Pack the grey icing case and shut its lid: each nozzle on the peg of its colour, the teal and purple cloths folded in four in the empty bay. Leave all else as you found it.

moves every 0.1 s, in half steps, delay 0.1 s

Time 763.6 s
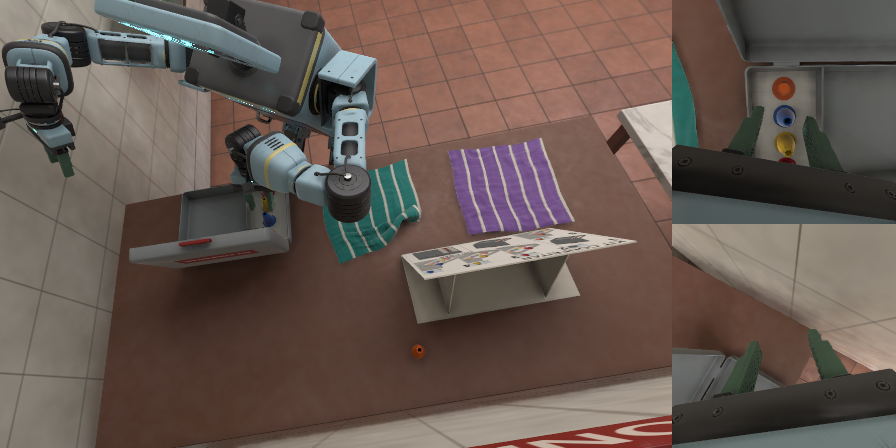C563 R310666375465589470424492565054e304644455 L422722370497594466401500510047e491666347

B503521540
B503525547
B503528553
B503531558
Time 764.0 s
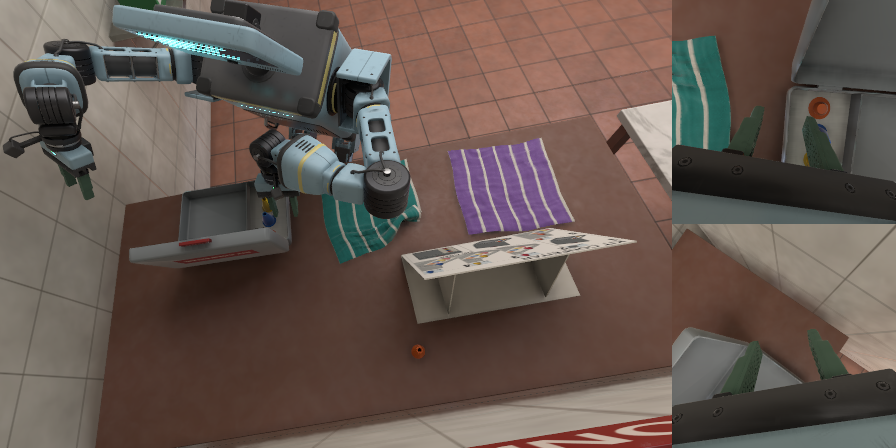C563 R332666354469589466417492555054e317644432 L444722364501594466400500498047e517666350

B504533563
B504535567
B503536569
B503538571
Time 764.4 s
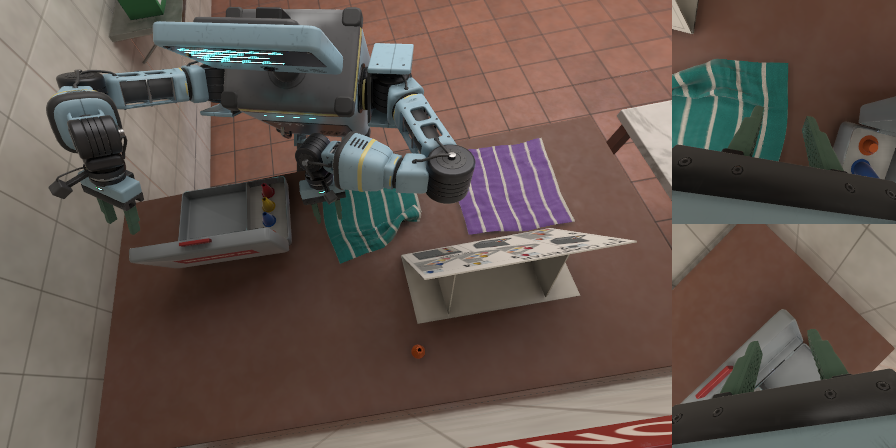C563 R369666329476589461408492538054e340644402 L477722359507594466402500478047e552666361

B503539574
B504539575
B504539574
B504538573
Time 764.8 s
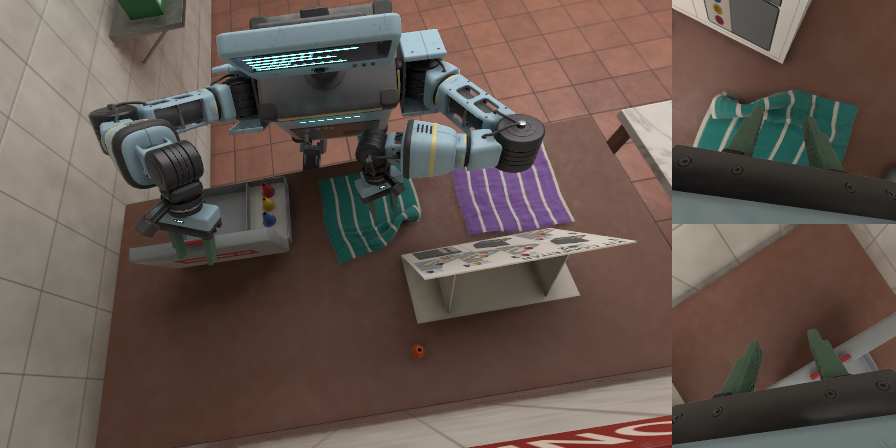C563 R418666310485589456402492517054e373643374 L516722363514594469409500458047e589666381

B503538572
B503536569
B503535566
B503532562
